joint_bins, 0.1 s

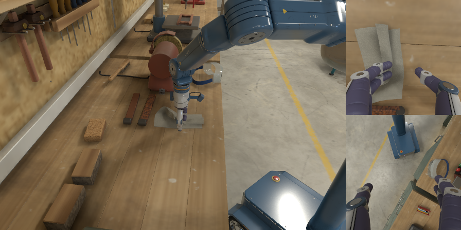R joints 127 -13 38 10 -102 -66, 620 -93 1229, -26 0 -97, 23 97 -6, 126, tips 0 -75 146, 12 74 147, -12 74 147. L joints 140 74 97 -80 -48 -36, 410 525 884, -2 0 -100, -70 71 1, 47, tips 0 33 145, 12 -32 147, -12 -32 147. Torso joints 822. Camera -186 1029 1491, 64 -49 -59, -61 -79 0

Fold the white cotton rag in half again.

128 128 128 128 128 128 255 128 128 128 128 128 128 128 128 128 131 132 125 128 121 123 97 128 128 128 128 128 128 128 128 128 128
